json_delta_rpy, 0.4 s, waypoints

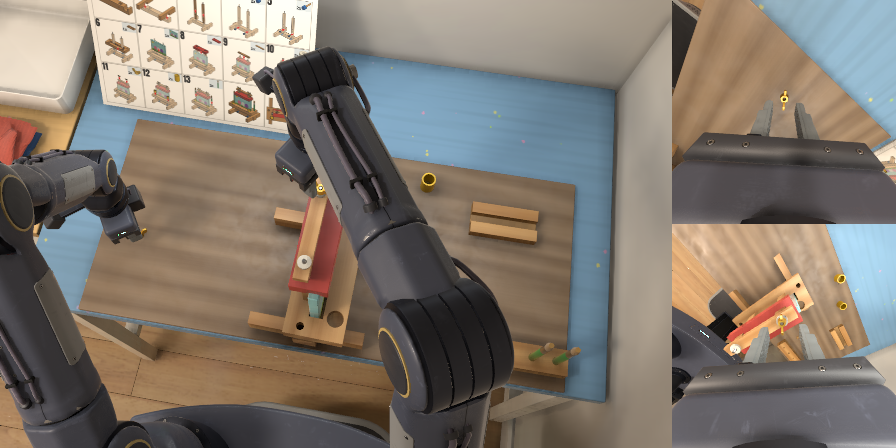R 481 4 334, -1 -1 -100, 87 -49 0, 42. L 448 351 60, 0 0 -100, 83 56 0, 30. Base. Camera 110 -91 1166, 34 7 -94, 18 -98 -1

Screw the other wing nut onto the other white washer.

{"right": {"position": {"x": 20.4, "y": -9.8, "z": 8.3}, "rotation": {"roll": -2.6, "pitch": 1.3, "yaw": 17.9}}, "left": {"position": {"x": 0.6, "y": 0.2, "z": -30.6}, "rotation": {"roll": 0.0, "pitch": -0.1, "yaw": 0.1}}}
